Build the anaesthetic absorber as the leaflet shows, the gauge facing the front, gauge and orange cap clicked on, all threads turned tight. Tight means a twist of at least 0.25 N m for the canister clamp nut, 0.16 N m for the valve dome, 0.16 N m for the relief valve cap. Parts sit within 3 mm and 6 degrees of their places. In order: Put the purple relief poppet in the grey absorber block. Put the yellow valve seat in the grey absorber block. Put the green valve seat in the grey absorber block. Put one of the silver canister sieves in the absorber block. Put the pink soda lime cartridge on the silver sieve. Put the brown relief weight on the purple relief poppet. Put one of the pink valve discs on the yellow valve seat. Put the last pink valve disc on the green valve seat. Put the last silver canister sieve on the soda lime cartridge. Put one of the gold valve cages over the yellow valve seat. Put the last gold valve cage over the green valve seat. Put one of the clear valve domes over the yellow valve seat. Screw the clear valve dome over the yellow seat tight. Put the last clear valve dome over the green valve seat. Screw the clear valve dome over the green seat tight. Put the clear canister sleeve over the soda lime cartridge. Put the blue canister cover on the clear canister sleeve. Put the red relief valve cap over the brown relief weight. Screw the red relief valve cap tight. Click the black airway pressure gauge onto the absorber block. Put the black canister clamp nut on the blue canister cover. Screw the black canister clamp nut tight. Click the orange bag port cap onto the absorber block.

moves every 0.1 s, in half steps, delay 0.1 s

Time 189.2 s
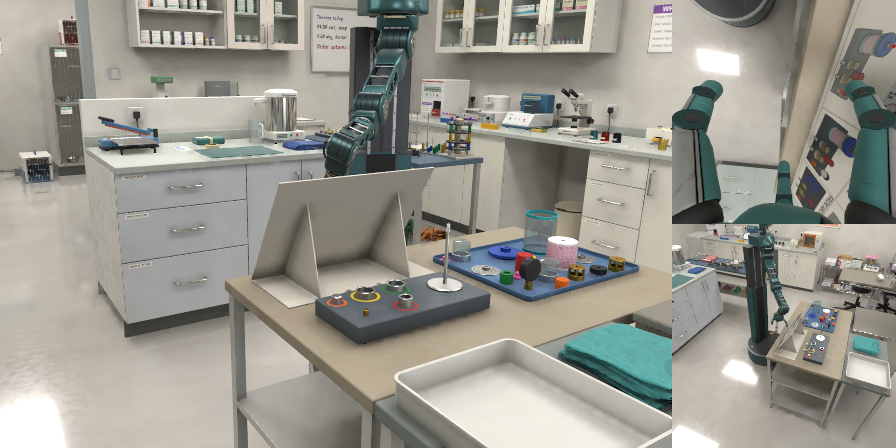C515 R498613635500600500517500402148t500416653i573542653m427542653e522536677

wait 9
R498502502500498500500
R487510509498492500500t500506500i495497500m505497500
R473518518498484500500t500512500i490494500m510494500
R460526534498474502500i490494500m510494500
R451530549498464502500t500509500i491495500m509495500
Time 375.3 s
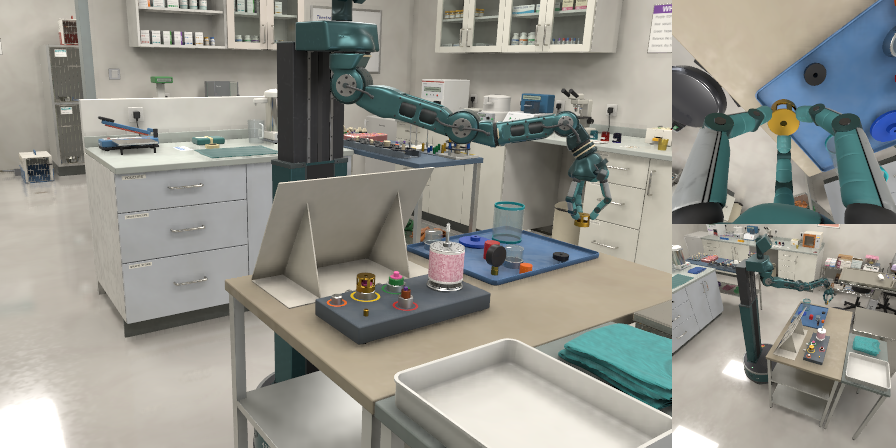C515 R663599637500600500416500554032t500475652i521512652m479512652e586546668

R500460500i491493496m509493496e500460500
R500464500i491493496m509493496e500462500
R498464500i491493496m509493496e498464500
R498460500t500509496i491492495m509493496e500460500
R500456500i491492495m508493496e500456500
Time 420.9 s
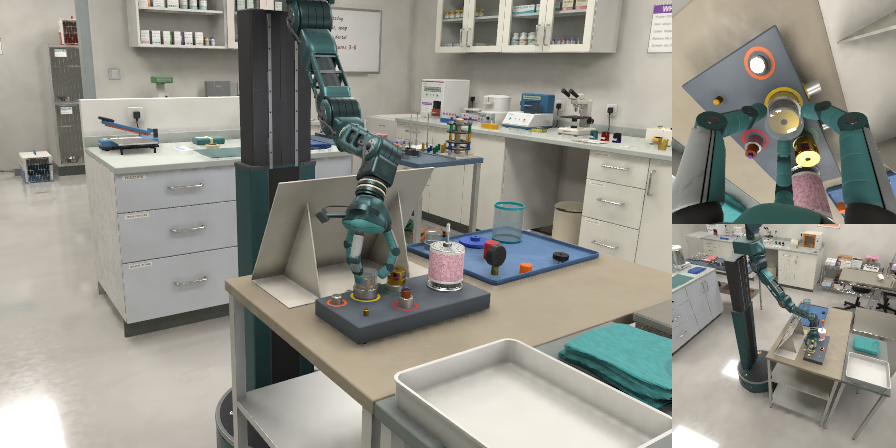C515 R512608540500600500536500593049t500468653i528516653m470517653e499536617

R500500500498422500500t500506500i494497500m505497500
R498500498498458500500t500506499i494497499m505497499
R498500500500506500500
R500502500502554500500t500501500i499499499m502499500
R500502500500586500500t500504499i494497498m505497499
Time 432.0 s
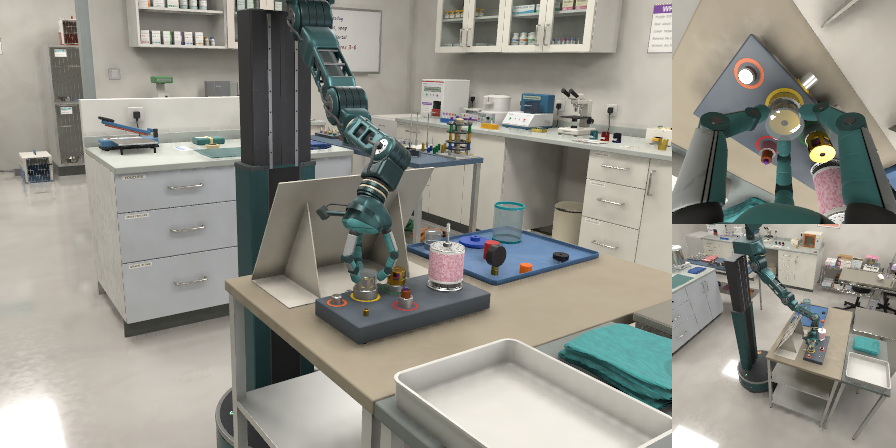C515 R512608540500600500568501573042t500472652i525515652m473515652e503529612

R502500500502462498500t500499500i501500500m499500500
R500500500500428500500t500499500m499501500
R500500500498408500500t500498500i501501500m498501500
R500500500500404500500t500498500i502501500m498501500
R500500500498418500500t500503499i496498499m503498499
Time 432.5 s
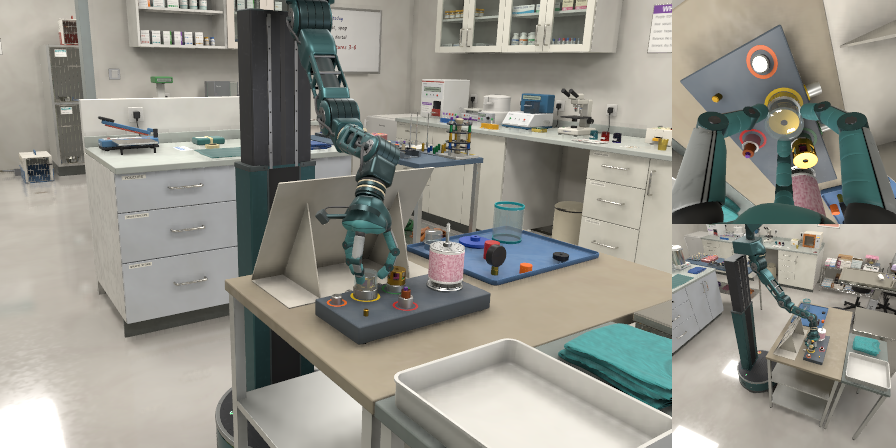C515 R512608540500600501530499595046t500469653i527515653m472516652e498538618

R498500498498454500500t500507498i491495497m508495498
R498502500500500500500t500510497i487493495m512493496
R500500500502550500500t500509497
R500500500500582500500
R502500500500596500500
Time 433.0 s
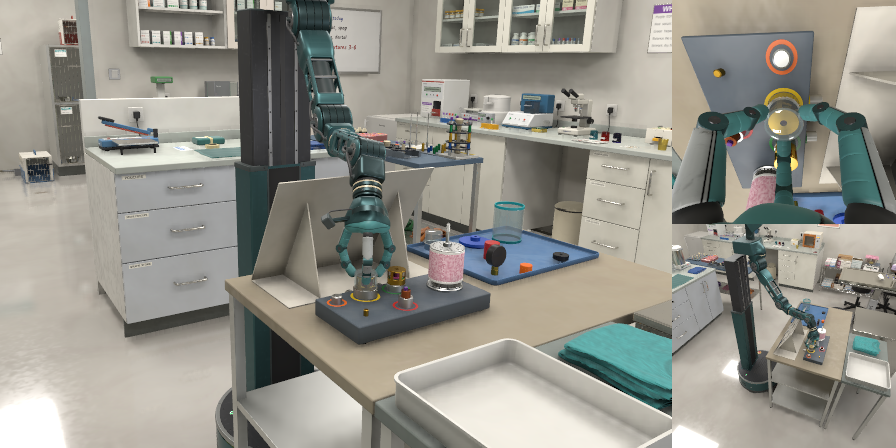C515 R512608540500600501508499600043t500471652i525514652m473516652e496540620

R502500500500596500500i491495497m510494497
R500498500500570502500t500503499i496498499m504497499
Rt500499500i500500501m499500500
R502500498500480500500i501500500
R500500500500436500500t500498500i501501500m498501500
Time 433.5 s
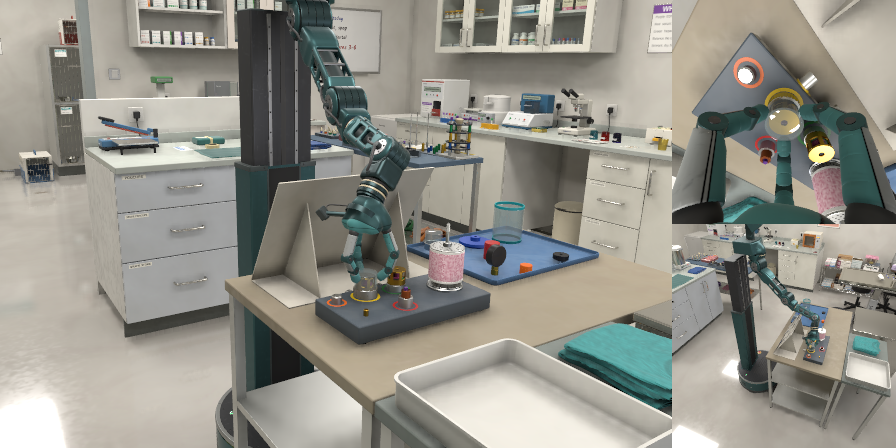C515 R512608540500600500567500574044t500471652i526515652m473516652e503529612

R500500502500412500500t500498500i501501499m498501500
R498500500500406500500t500497500i502501499m497502500
R498500498500410500500t500499500i497498500m502499500
R500500498498442500500m504498500
R500500500498484500500t500499500m504498500
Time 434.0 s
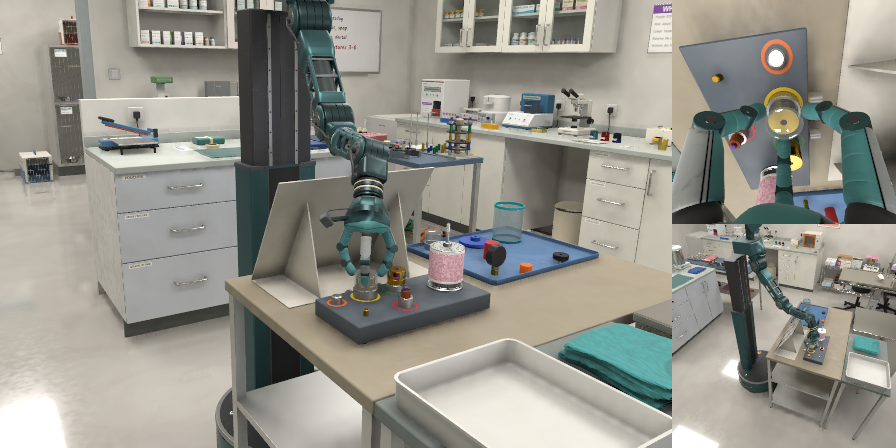C515 R512608540500600501502499600050t500467652i528516652m470517652e495540620

R500500500500536500500i501500500m504498500
R500502500502576500500t500502500i496498499m503498499
R502502500500594500500t500506499i492495497m507496498
R500500498500598500500t500509498i488493496m511494496
R500498498498580500500t500507498i490494496m509495496
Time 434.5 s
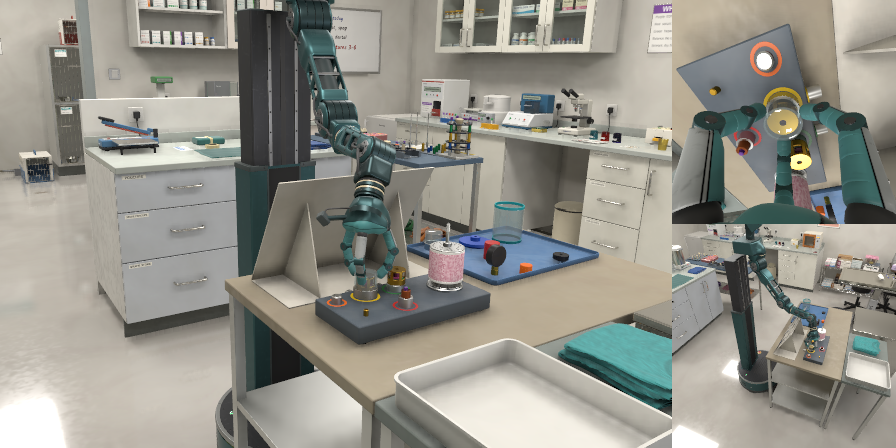C515 R512608540500600501537499593044t500468652i525515652m473515652e498537617

R498498496498542502500t500502499i496498498m504498498
R500498496500496502500t500497500i503502500m498501500
R500498498500452500500t500495501i506504501m495503501
R498498498500422500500t500495501i506503500m495503501
R498500500500408500500i505503500
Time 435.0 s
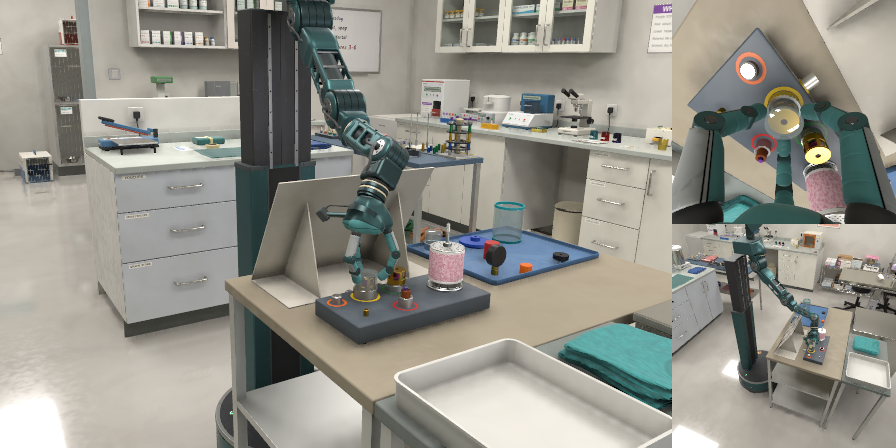C515 R512608540500600500561500579046t500468652i527516652m473516652e501533615

R498500500500404500500t500501500i499500500m501500500
R498500500500428500500t500505500i494496500m505497500
R498500500498466500500i490494500
R500500500500516500500t500505500i495497500m505497500
R500502502502562500500t500505500i499500500m500500499
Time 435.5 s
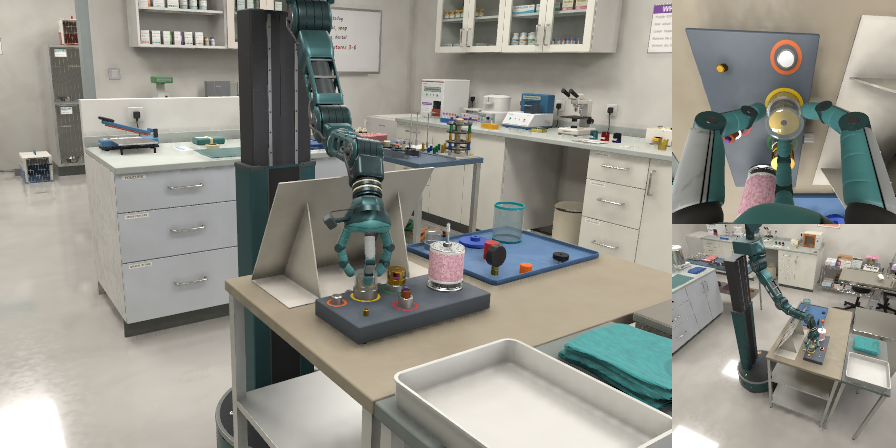C515 R512608540500600500493500600047t500468653i527515653m472516653e494541620

R502502500500588500500t500505500
R502502500500596500500t500503499i494497498m505497498
R500500500500592500500t500503499
R500500500500558502500t500500499i497499499m502499500
R500500500500516502500t500498500i501500500m499501500
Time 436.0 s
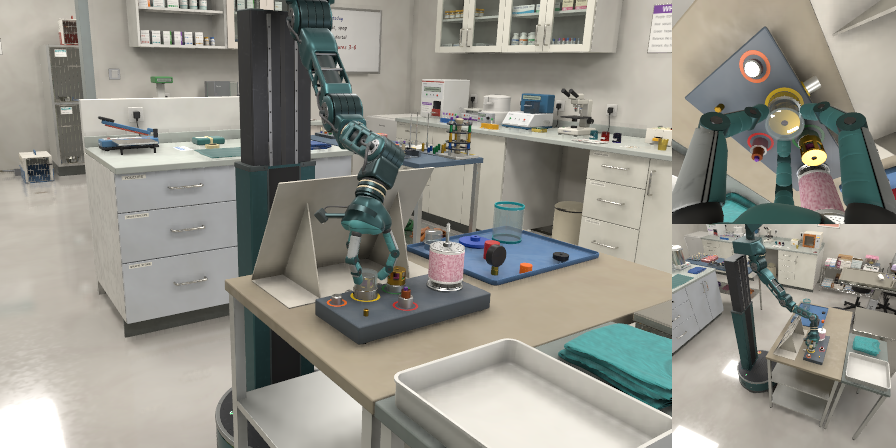C515 R512608540501600500560499580044t500471653i526515653m473516652e501532613

R502500500500468500500t500497500i501501500m498501500
R500500500500432500500t500497500i502501500m497502500
R498500502500412500500t500497500i502501500m496502500
R498500500500406500500t500495500i504502500m496503500
R498500500500416500500t500505500i495497499m504498500
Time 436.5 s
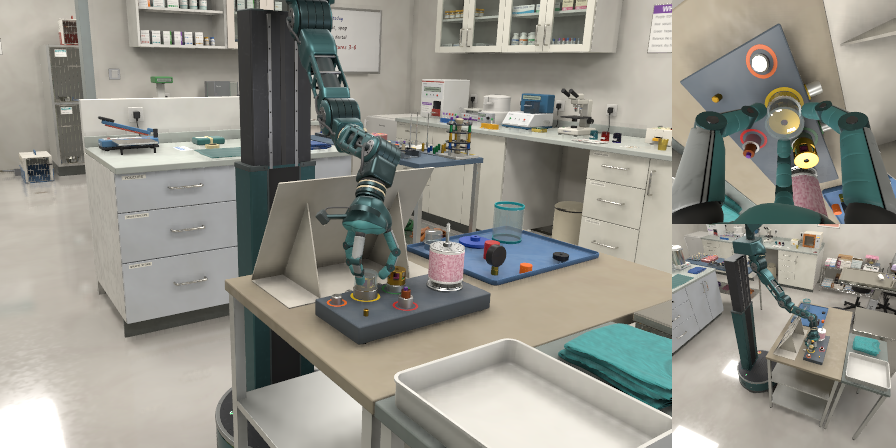C515 R512608540500600501531499595050t500467653i528516653m470517652e498538618

R498500498498450500500t500506500m509495500
R500500500500494500500t500506499i495497499
R500500500500544500500t500501500i499500500m501500500
R500500500500580500500t500504498i495497498m503498498
R500500500500590500500t500508498i491495497m507496497
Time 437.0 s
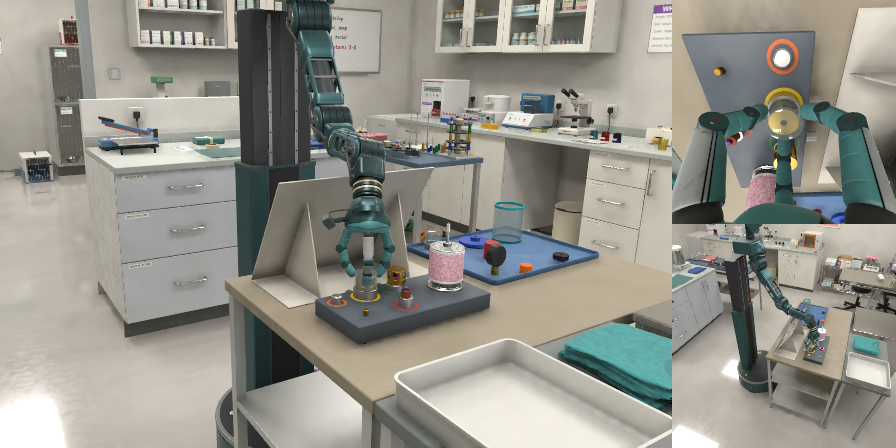C515 R512608540500600500506500600045t500470653i526515653m473516653e495540620

R500500500500588500500t500510496i488493495m511493495
R502500500500574502500t500506498i493496497m507496497
R502498500500542502500t500501500i499499500m501499500
R502498500500504500500t500498501i501501501m499501501
R500498500500460498500t500497500i502501500m498501500
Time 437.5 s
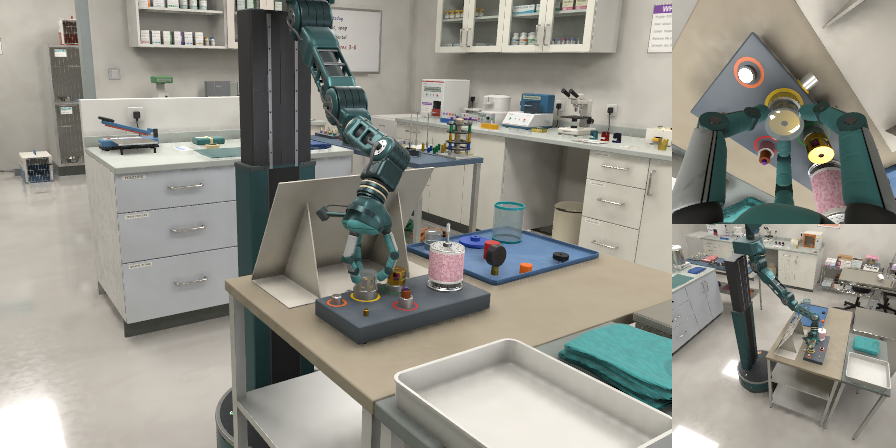C515 R512609540500600500567500574043t500471652i526515652m473516652e503529611

R500500500500426500500t500497500i502501500m498501500
R500500500500410500500t500497500i502501500m497502500
R500500500500404500500t500496500i503502500
R498500498498420500500t500505500i495497500m504498500
R498500498498458500500i495497500
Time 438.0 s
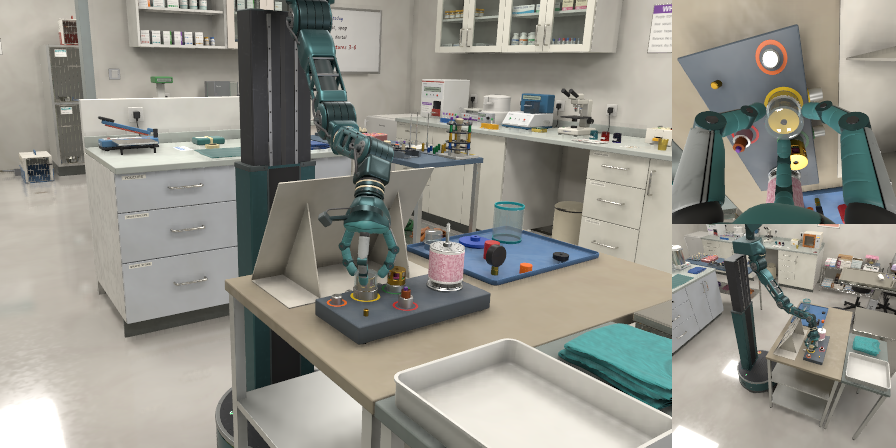C515 R512608540500600501511499599051t500466653i529517653m470517652e496540619

R498500500500506498500t500506500
R500502502500554498500t500501499i498499499m501499499
R500502502500584500500t500504498i494497497m505497498
R500502500500590502500t500508497i490494496m510494496
R500500500500586502500t500510497i488493495m511493496
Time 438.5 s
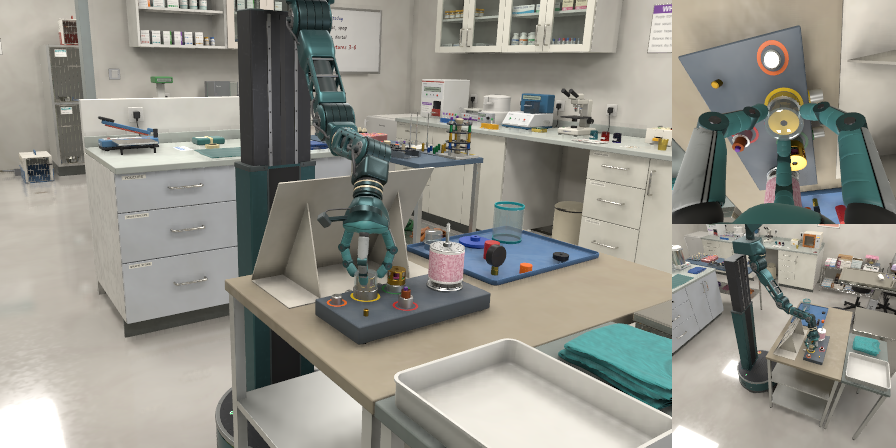C515 R512608540501600500526500597044t500470652i526515653m473516652e497539619

R502498500500568500500t500505499i494496498m506496498
R500498500500536500500t500499500i499500500m500500501
R502498500500494500500t500498500i501501500m499501500
R502500500500450500500t500497500i502501500m498501500
R500500500500422500500t500497500i502501500m497501500
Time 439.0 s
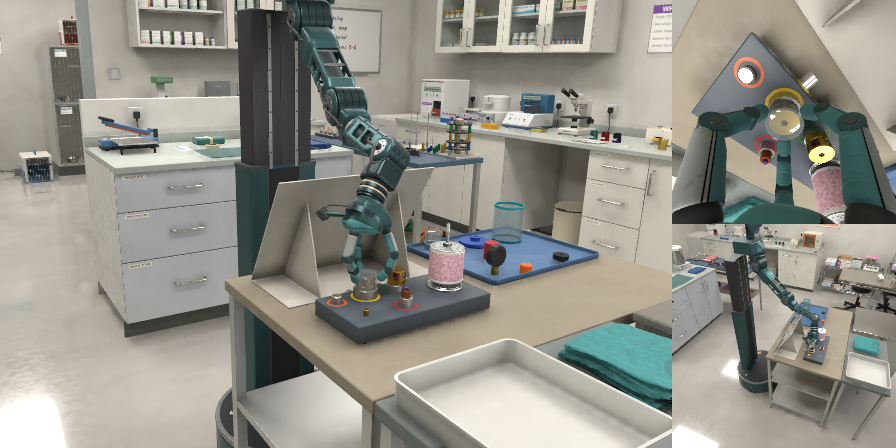C515 R512608540500600500564500577045t500470652i527515653m472516653e502531613

R498500500500410500500t500497500i502501500m497502500
R498500500500406500500t500499500i499500500m500500501
R498500498498428500500t500505500i495497500m504498500
R498500498498466500500t500505500i495497500
R500500500500516500500t500505500i495497500m505497500
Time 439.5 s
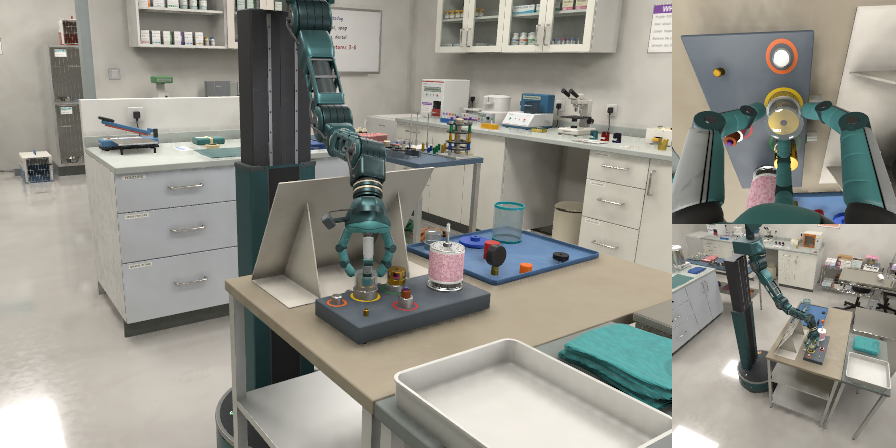C515 R512608540500600500496500600048t500467652i527516653m471517653e494541620

R500502502502562500500t500501499i498499499m502499499
R500502500500586500500t500504498i494496497m506496497
R502502500500588500500t500508497i490494496m510494496
R502500500500586500500t500509497i488493495m511493496
R500498498500564500500t500504499i495497498m505497499
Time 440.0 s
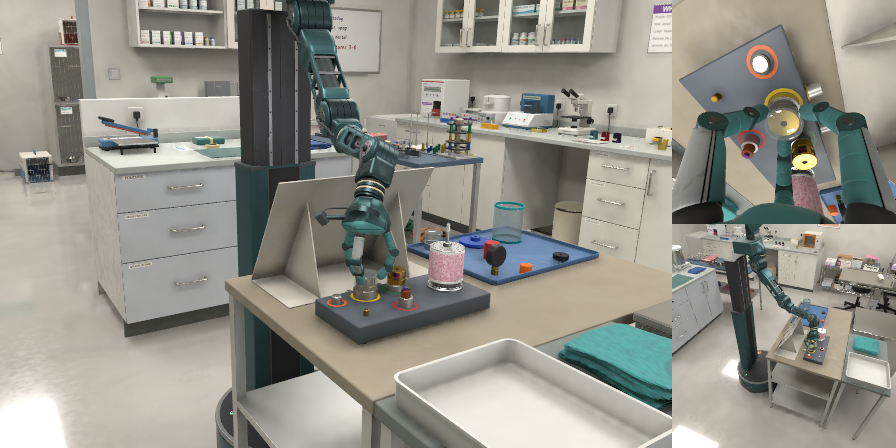C515 R512609540500600500544499590043t500471652i525515652m473516652e499536616

Rt500499500i501500500m499500500
R502498498500484500500t500498500i501501500m498501500
R502500500500442500500t500497500i502501500m498501500
R500500502500418500500t500497500i501501500m497502500
R498500500500408500500t500496500i503501500m497502500
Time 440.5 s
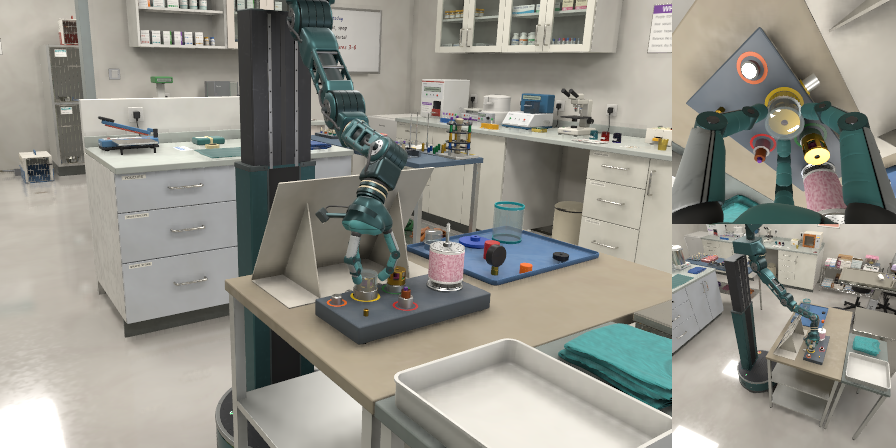C515 R512609540500600501552499585047t500469652i527516653m472516652e500534615

R498500498498406500500t500501500i498499500m501499500
R498500498498434500500t500504500i495497500m504498500
Rt500504500i495497500m508496500
R500500500t500504500i495497500m504498500
Rt500504501i500500499m499500500
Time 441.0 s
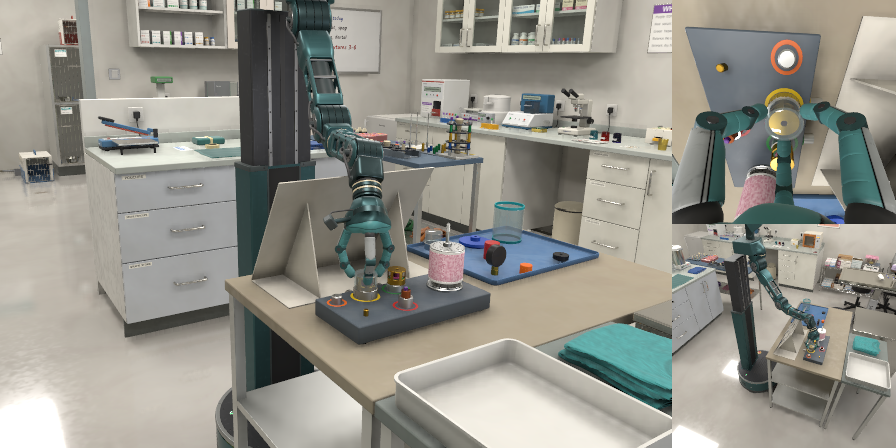C515 R512608540500600500492500600045t500470652i526515653m472516653e494541620

Rt500501500i497498499m503498499
Rt500503499i492495497m508496498
Rt500506497i487493496m513493496
Rt500508497i487492495m513492495
R500500500500514500500t500511496i483490493m517490493
R500500500500550500500t500516493i477487488m523487489
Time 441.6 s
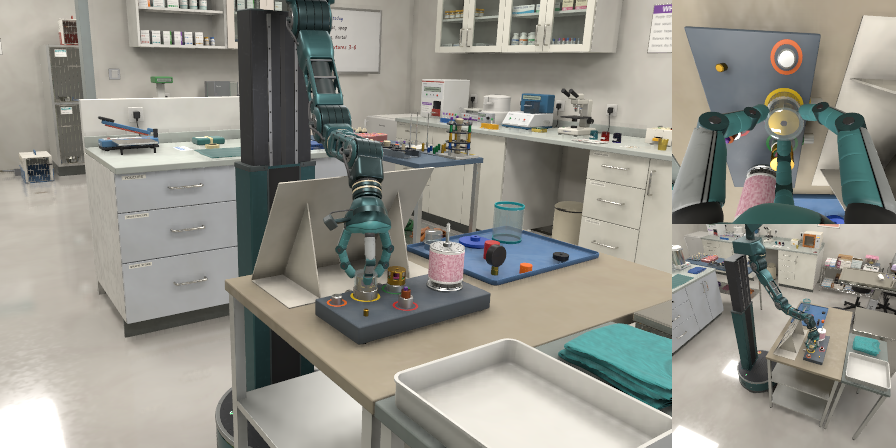C515 R512608540500600500494500600042t500471652i525514653m473515653e494541620

R500500500500580500500
R500500500500590500500m523487489
R502500500500586500500
R502498500500572500500t500509496i486492494m514492494
R502498500500540500500t500502499i497499499m503499499
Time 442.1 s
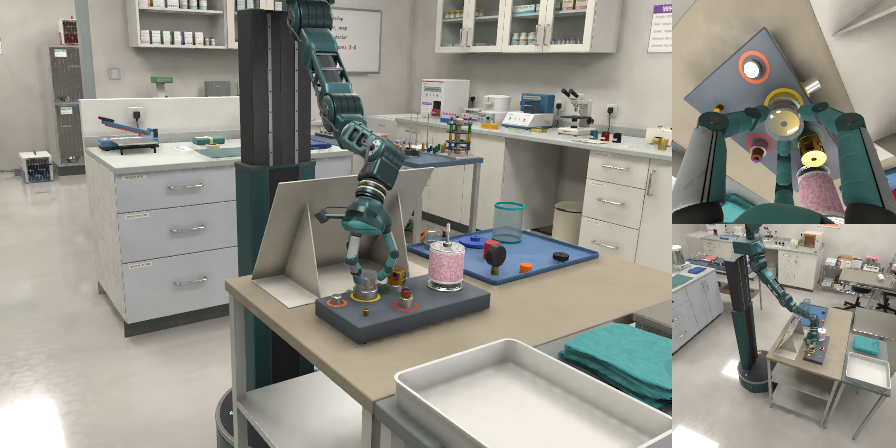C515 R512609540500600500559499581041t500472651i525514652m474515652e500534615

Rt500499500i501500500m499500500
Rt500499500i501501500m499501500
R500500500500498500500t500498500i501501500m498501500
R500500500500486500500t500498500i501501500m498501500
R500500500500476500500t500495500i505503500m497502500
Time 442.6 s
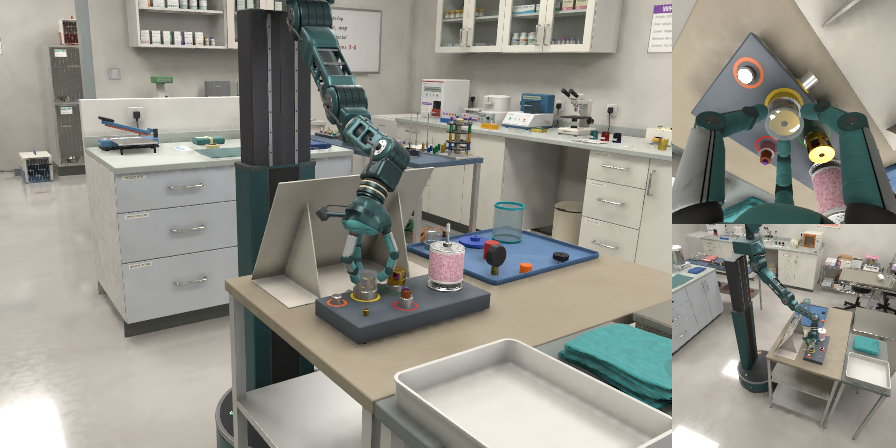C515 R512609540500600501566499575047t500469652i527516653m471516653e503529611

R500500500500472500500
R500500500498470500500t500497501i503502500
R500500500498470500500
R498500500500472500500
R500500500500472500500
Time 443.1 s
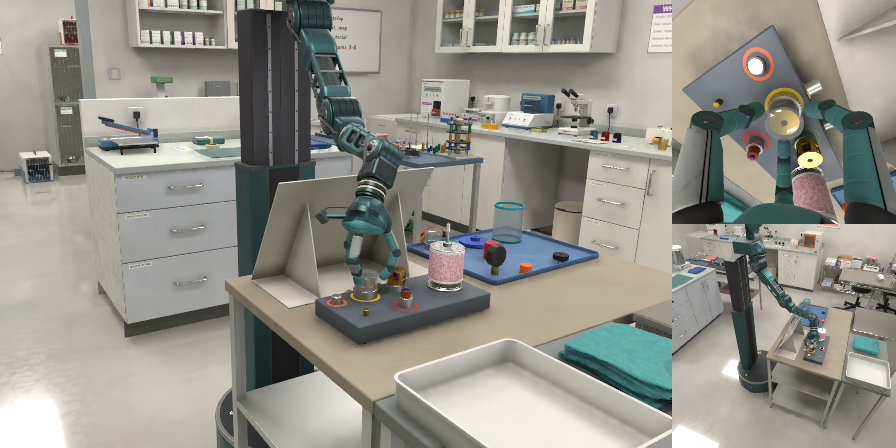C515 R512608540500600500544500590055t500465653i531518653m469518653e500536616

R500502500500454500500
R500500500500426500500t500499500
R498500500500424500500t500505500i495497500m504498500
R498500500500456500500i491495500m509495500
R500500500500486500500t500505500i495497500m506497500
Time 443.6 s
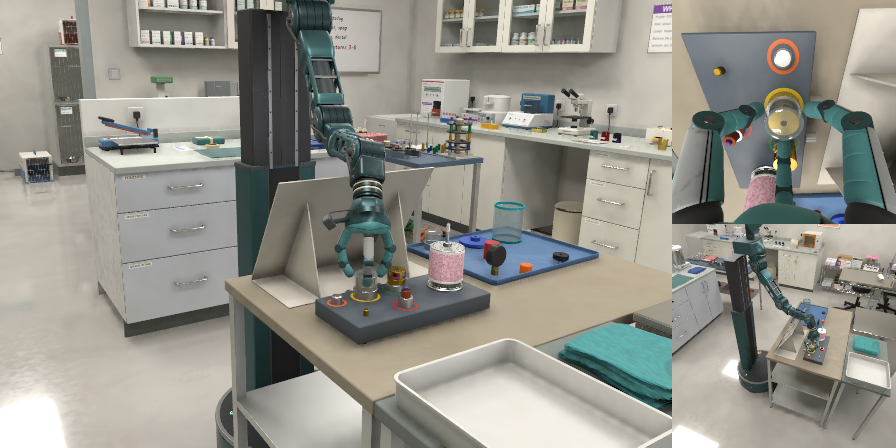C515 R512609540500600500495500600051t500467653i529517653m470517653e495541620

R500500500t500505500i495497500m505497500
R500500500500510500500t500503500i498499499m502499499
R500500500500530500500t500506498i490494496m510494496
R500500500500548500500t500512495i482490492m518490492
R500500500500554500500t500518492i475486488m524486488
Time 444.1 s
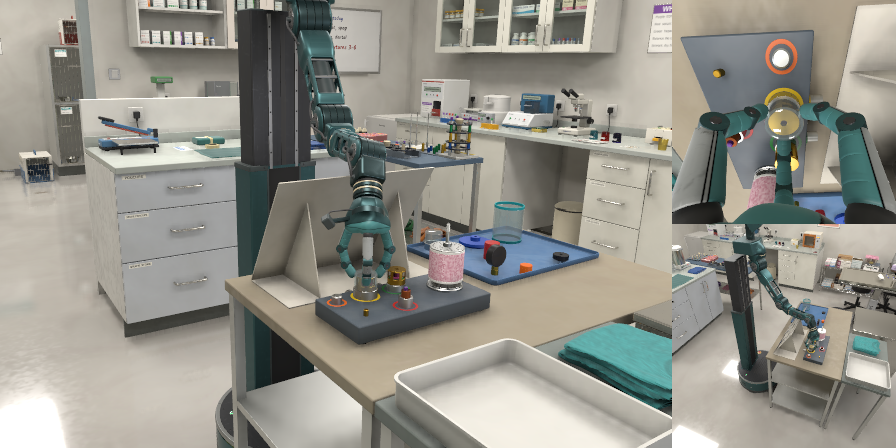C515 R512609540500600500506500600043t500470653i526515653m474515653e495541620

R500500500500556500500
R500498500500558500500m523487489
R500498498500552500500i477487489
R500500498500484500500
hold
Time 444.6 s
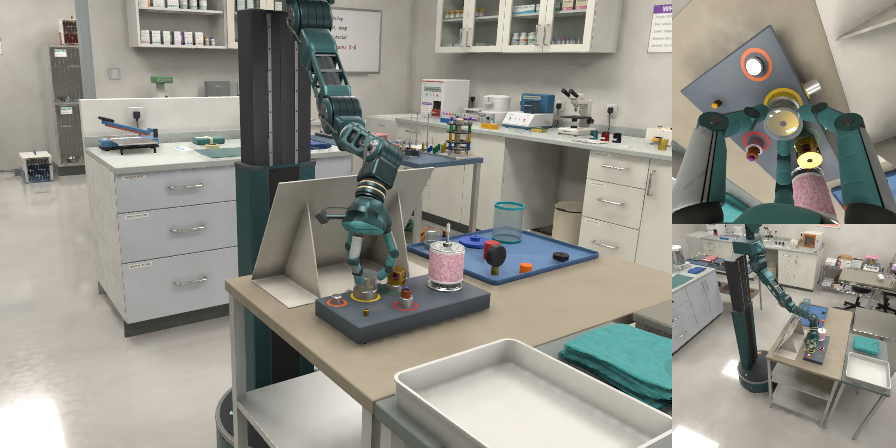C515 R512609540500600501546499589041t500471652i524514652m474515652e500535616

hold
hold
hold
R500500498498508500500
R502500496498518500500
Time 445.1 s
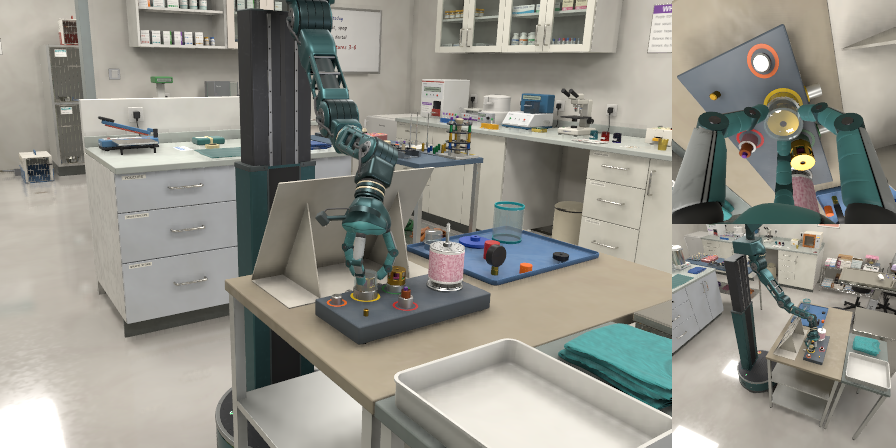C515 R512609540500600501535499594041t500471652i524514652m474515652e498538618

R502498496498520500500
R500498496498518500500
hold
hold
hold
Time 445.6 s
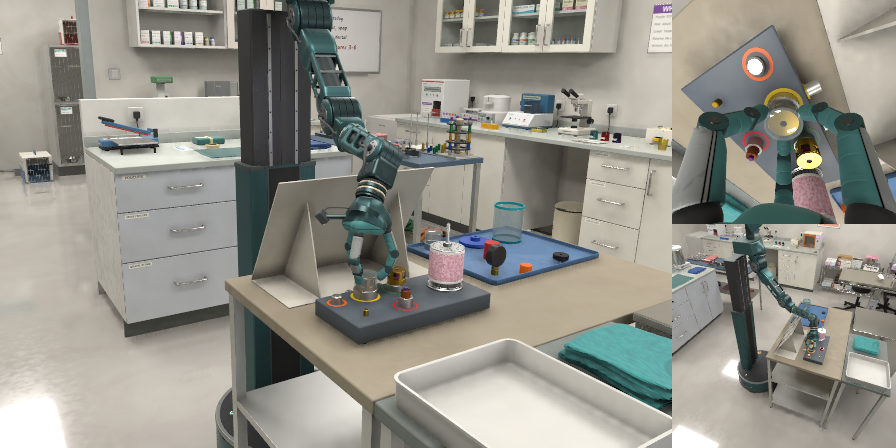C515 R512609540500600500546500589041t500471652i524514652m474515652e500536617

R500500500500500500500
hold
hold
hold
R500500500500500500500
hold
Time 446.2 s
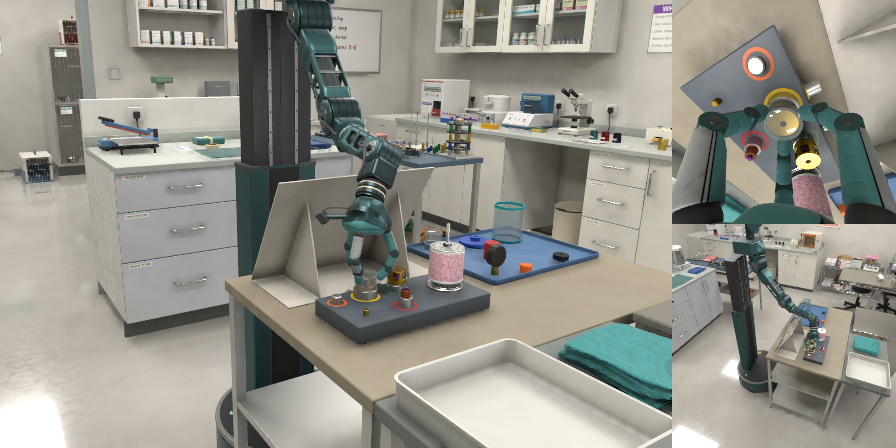C515 R512609540500600500544500590041t500471652i524514652m474515652e499536617

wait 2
Rt500513495i484491493m516490493
Rt500504499i495497499m505497499
Rt500499500i501500500m499500500
Rt500499500i501501500
Rt500498500i501501500m499501500
Rt500498500i502501500m499501500
Rt500494500i507504500m495503500
Ri508505500m494503500
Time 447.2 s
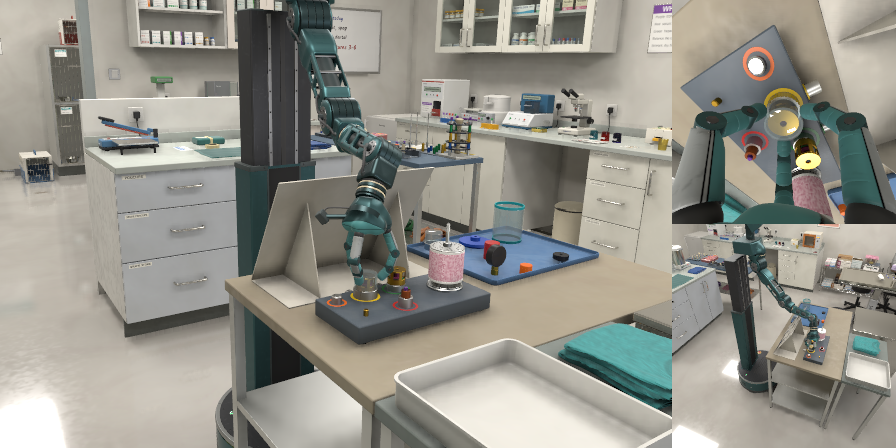C515 R512609540500600500544500590048t500467652i527515653m471516653e499536617

Ri506503500m496502500
hold
hold
hold
R500482498500506500500
R500462496500508500500t500498500i501500499m499501499
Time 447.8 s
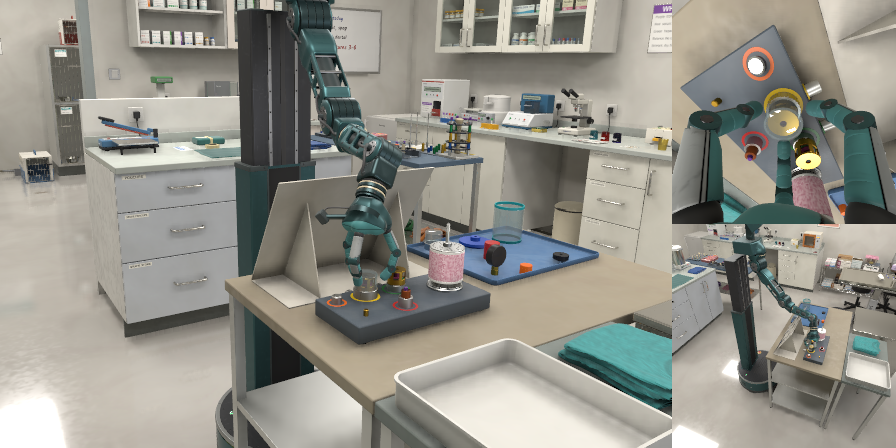C515 R512609540500600500545500590059t500463652i533519653m467519653e499536617

R502436496
R502420500
R506406502500498500500
R514404507
R535418514500496500500
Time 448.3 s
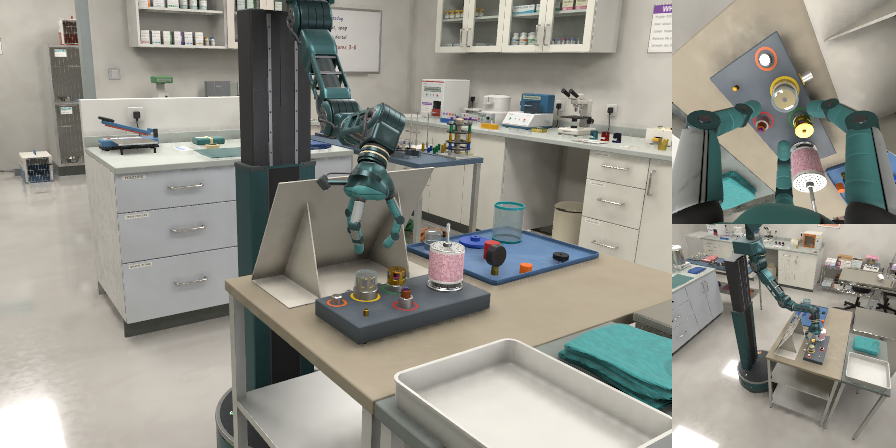C515 R513589540500600499547501588062t500461653i534520652m466520652e499537618

R561436522500492500500
R582460533502490500500
R596478542502490500500
R601496550500488500500
R601504554500488500500
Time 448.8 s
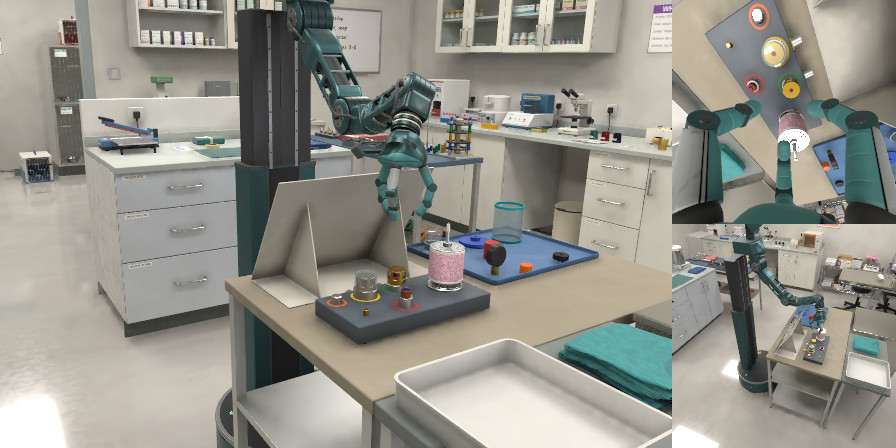C515 R532576548500600499540501592062t500461653i534520652m466520652e508536620

R595512562502488500500
R592514564500488500500
R588516567500488500500
R586514573500490500500
R582514579500490498500
